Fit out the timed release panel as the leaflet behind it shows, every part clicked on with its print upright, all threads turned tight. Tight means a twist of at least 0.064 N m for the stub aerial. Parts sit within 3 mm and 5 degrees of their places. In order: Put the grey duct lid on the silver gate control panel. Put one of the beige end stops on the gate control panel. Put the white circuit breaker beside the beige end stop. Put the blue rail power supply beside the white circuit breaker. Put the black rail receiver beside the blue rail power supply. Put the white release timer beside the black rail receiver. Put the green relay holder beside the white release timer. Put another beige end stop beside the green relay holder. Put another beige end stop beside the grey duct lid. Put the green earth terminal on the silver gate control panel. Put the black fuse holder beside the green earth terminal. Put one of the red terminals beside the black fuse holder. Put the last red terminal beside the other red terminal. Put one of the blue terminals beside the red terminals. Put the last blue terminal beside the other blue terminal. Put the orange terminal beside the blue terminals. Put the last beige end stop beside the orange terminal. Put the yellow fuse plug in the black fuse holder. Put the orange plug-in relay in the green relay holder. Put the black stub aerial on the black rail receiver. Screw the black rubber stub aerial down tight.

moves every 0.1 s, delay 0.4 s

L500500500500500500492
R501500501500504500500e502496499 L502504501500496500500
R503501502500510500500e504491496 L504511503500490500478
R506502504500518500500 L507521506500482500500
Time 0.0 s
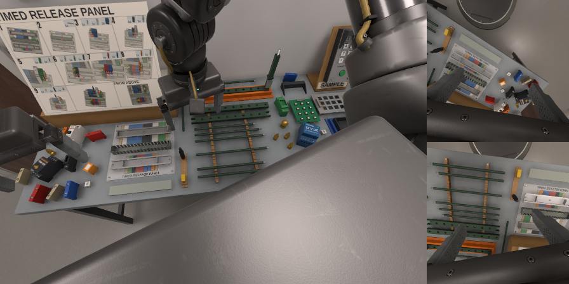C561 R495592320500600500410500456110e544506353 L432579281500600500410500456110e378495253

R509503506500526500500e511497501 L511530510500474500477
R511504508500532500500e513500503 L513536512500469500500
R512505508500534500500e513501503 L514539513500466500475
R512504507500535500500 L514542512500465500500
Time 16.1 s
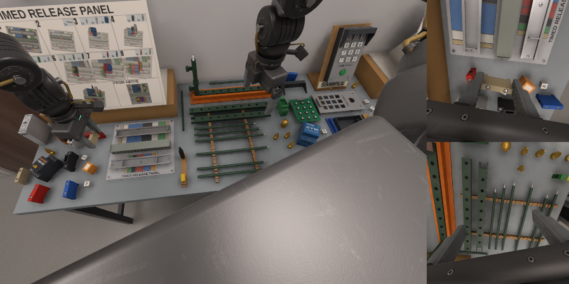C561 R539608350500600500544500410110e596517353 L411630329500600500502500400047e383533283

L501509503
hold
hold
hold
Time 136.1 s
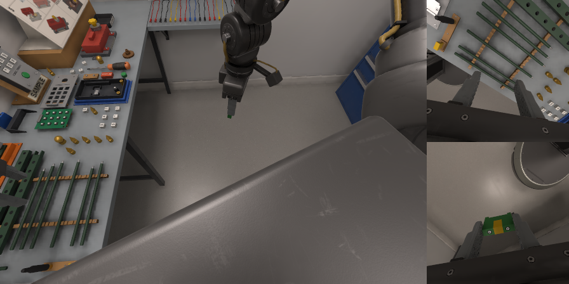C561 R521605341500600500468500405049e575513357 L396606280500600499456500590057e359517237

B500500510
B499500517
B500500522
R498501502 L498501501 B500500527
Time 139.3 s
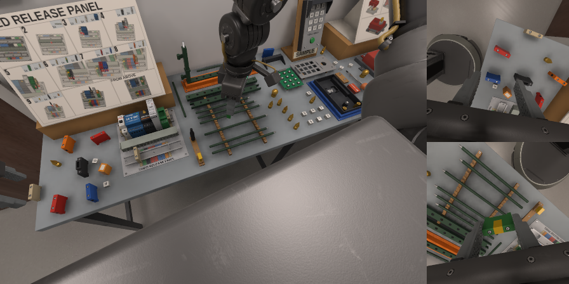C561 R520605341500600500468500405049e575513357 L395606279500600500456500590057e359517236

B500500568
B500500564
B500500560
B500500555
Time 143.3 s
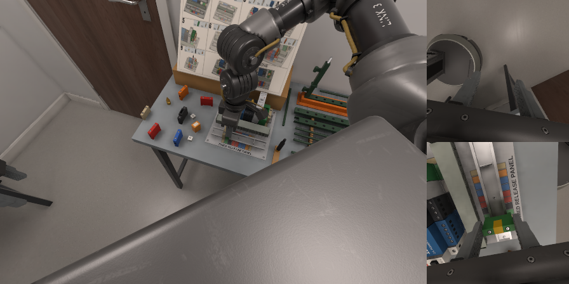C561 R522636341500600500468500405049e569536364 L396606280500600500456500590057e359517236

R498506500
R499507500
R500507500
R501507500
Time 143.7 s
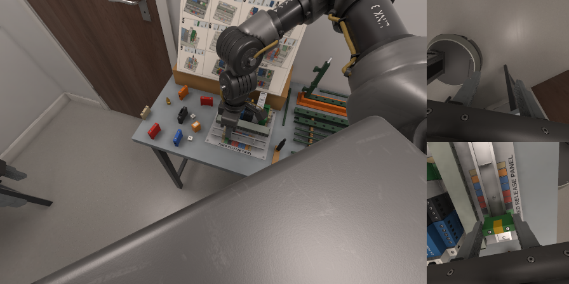C561 R521637341500600500468500405049e569537364 L396606280500600500456500590057e359517236

R500507500
R500508500
R500509500
hold
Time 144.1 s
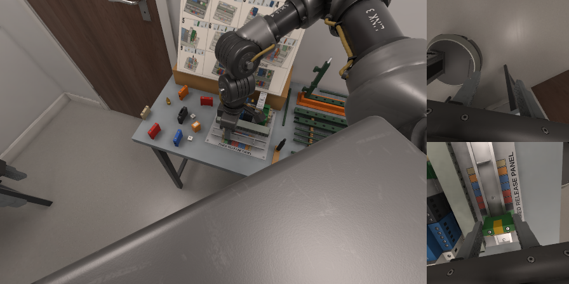C561 R521639341500600500468500405049e568539364 L396606280500600500456500590057e359517236

hold
R500505500
R500502500
R500499500
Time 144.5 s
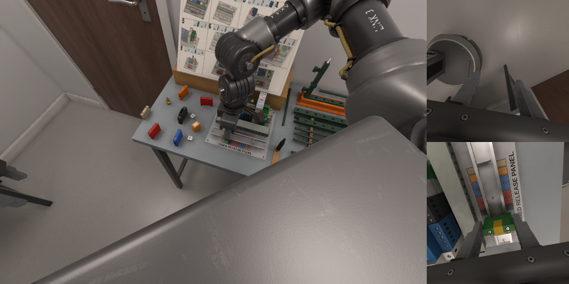C561 R520640341500600500468500405049e568540365 L396606280500600500456500590057e359517237

R500498500
R500497500
hold
hold
R500500500
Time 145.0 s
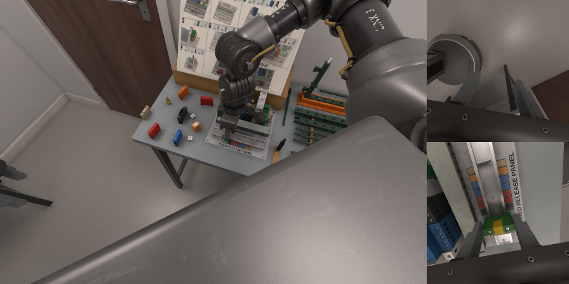C561 R521639341500600500468500405049e568540364 L396606280500600499456501590057e359517236

hold
hold
hold
R500500500500500500510
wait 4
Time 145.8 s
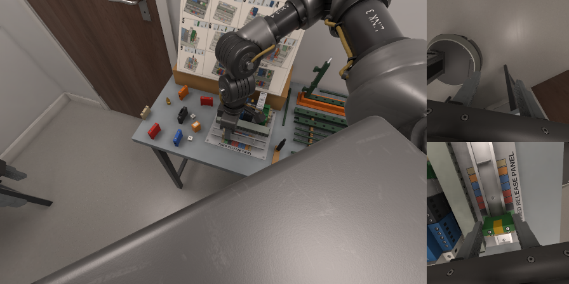C561 R521639341500600500468500405049e568540364 L396606280500600500456500590057e359517236

hold
R500496499
R500487500
R496477502500500500503
R487469506
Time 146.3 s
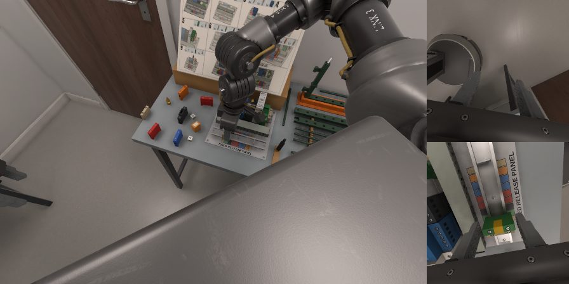C561 R521639341500600500468500405059e568540364 L396606280500600499456500590057e359517236

R476470511500500500507
R463483518
R456498522500500500505e464497499
R453507523500501500500e458503498
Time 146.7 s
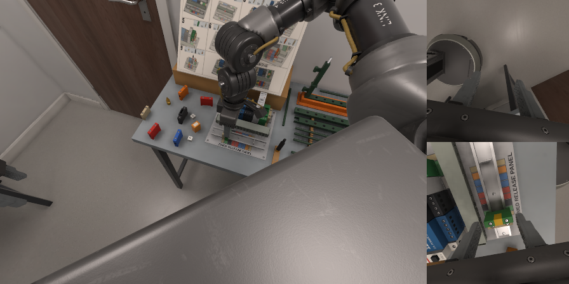C561 R519633341500600500468500405059e568536364 L396606280500600499456500590057e359517236

R452509523500501500503
R453509522
R455509522501501501500
R461508519
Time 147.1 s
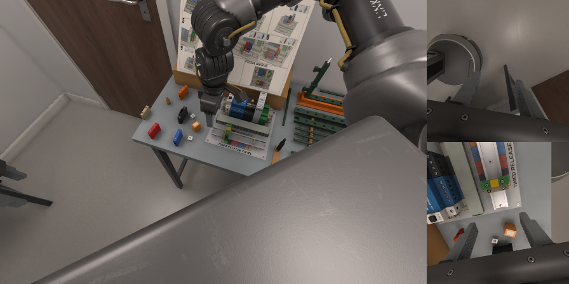C561 R504627349500600500468500405071e559530363 L396606280500600500456500590057e359517236

R469507515
R477505511
R485503508
hold
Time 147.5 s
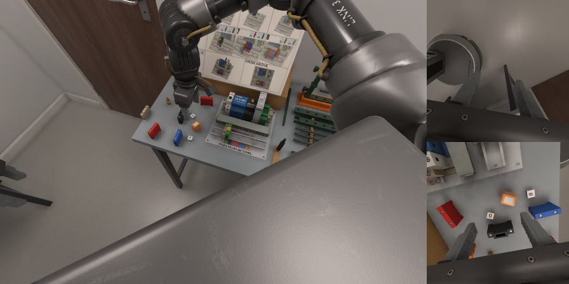C561 R485631358500600500466500406074e541534361 L396606280500600500456500590057e359517236

hold
hold
R500508500500500500500
R500516500
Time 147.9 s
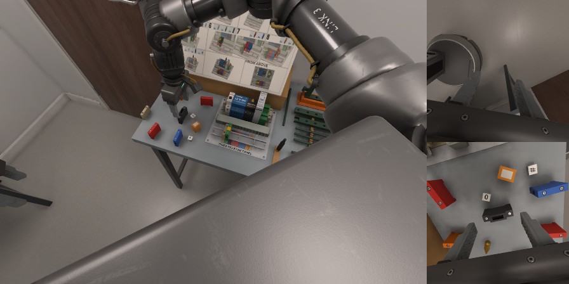C561 R476632362500600500466500406074e532536359 L396606280500600500456500590057e359517236

R500522500e494512499
R500522500
R500517500
R501511500500500500500
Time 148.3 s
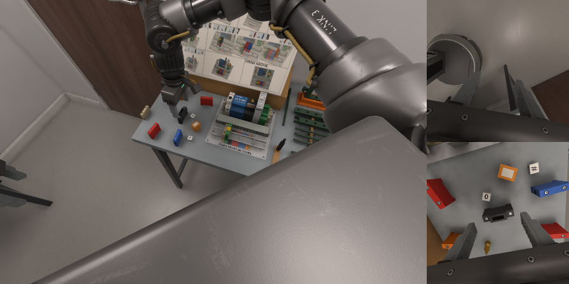C561 R476635363500600500466500406074e531537359 L396606280500600500456500590057e359517236

R501505500
hold
hold
R500500500500500500472
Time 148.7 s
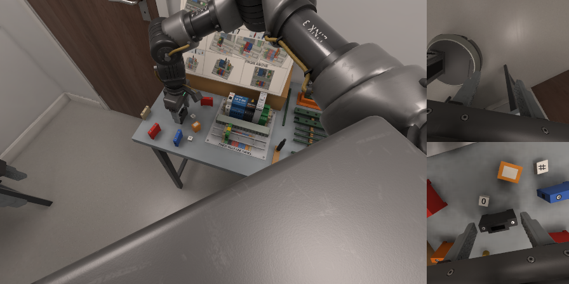C561 R476643362500600500466500406074e530543359 L396606280500600499456500590057e359517236

hold
hold
hold
hold
hold
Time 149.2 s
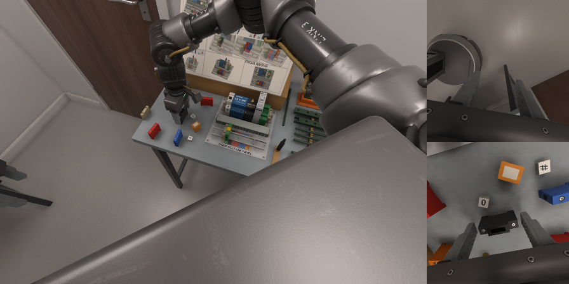C561 R476644363500600500466500406069e529544359 L396606280500600500456500590057e359517236

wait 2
R500490500
R501478499
R507465496
R516460492
R531468485e533474506
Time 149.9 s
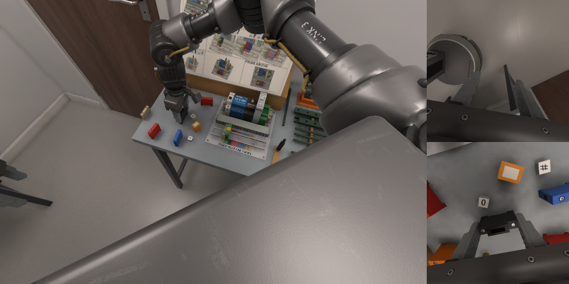C561 R476644362500600500466500406059e529544359 L396606280500600499456500590057e359517236

R545482479e541482507
R552491475e545489507
R553493475
R553493474499499499500
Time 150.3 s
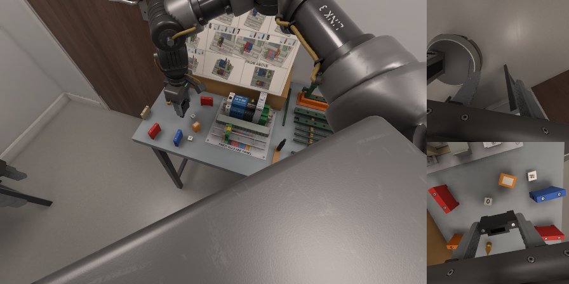C561 R481629361499600501466500406059e535535360 L396606280500600499456501590057e359517236

R552494475
R551498475
R548505476e538502499
R533519484e522513501
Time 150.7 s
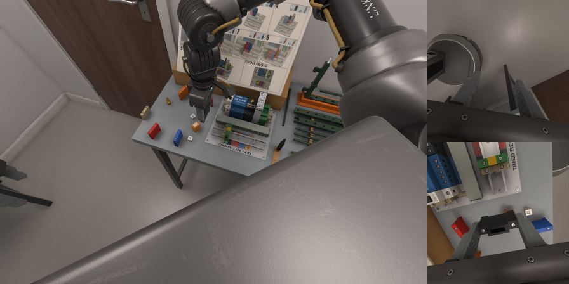C561 R501625350499600501466500406059e553529362 L396606280500600499456501590057e359517236

R516532492e507523504
R505532498e498525504
R500523500
R500511499
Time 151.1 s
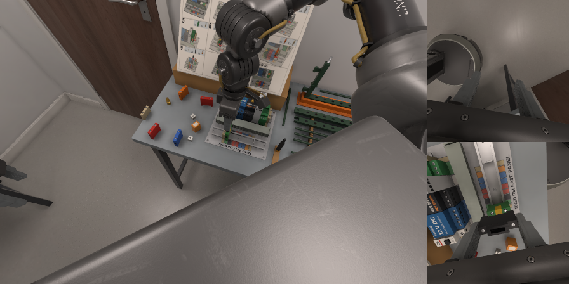C561 R521625341500600500467500406059e570529363 L396606280500600499456500590057e359517236

hold
hold
hold
hold
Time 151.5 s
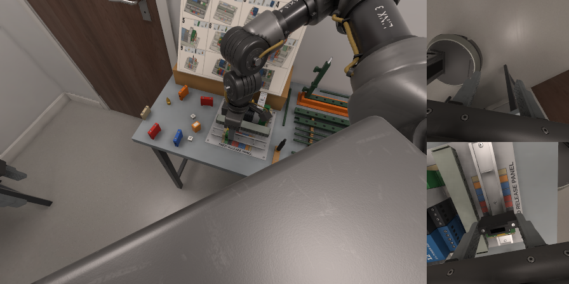C561 R524637340501600500467500406059e571538363 L396606280500600499456501590057e359517236

hold
R498502501
R497505502
R497507502
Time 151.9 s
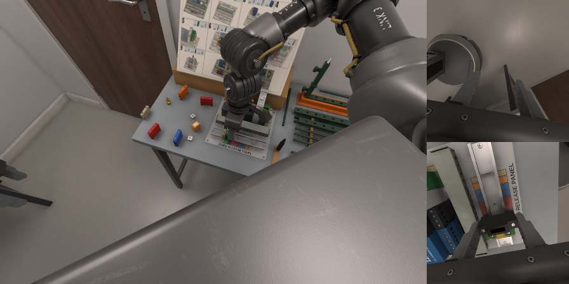C561 R524637340500600500467500406059e571539364 L396606280500600500456500590057e359517236

R498507501
R499506500
R500506500
R500507500
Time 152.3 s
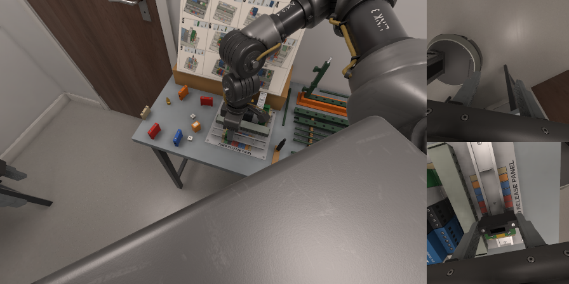C561 R523638340500600500467500406059e570539364 L396606280500600500456500590057e359517236

R500507500
R500509500
R500510500
hold
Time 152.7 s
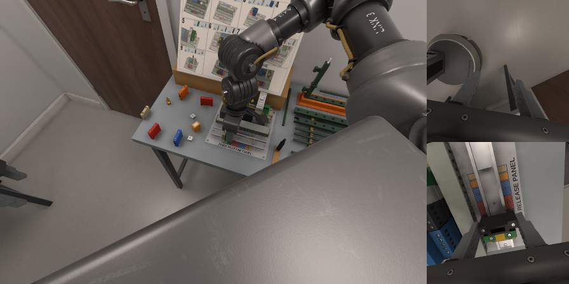C561 R523641340500600500467500406059e570542364 L396606280500600500456500590057e359517237

hold
R500506500
R500502501
R500500501
R499498501
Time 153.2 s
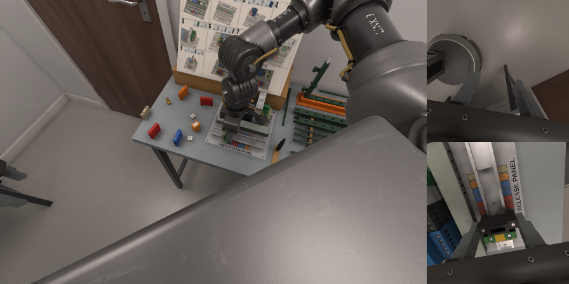C561 R523641341500600500467500406059e570542365 L396606280500600500456500590057e359517237

hold
hold
hold
R500500500
hold
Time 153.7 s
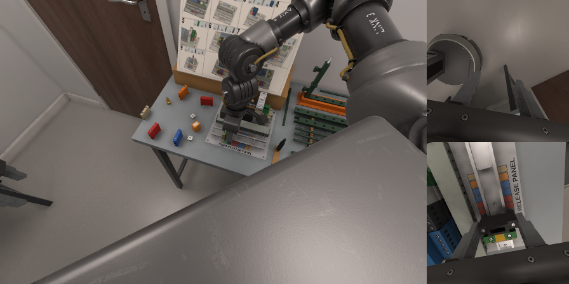C561 R523641340500600500467500406059e570542364 L396606280500600499456500590057e359517236

hold
hold
R500500500500500500510
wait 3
R500499500
R500491500
